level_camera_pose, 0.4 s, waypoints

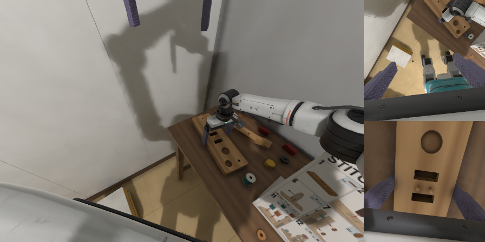R 177 541 377, 0 100 0, -93 0 -36, 120. L -27 40 293, 0 100 0, 97 0 -26, 128. Base. Head 15 47. Camera 558, 0 73 68, 100 0 0
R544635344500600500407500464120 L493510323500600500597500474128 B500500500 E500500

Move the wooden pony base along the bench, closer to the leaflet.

R543623340500600500409500460109
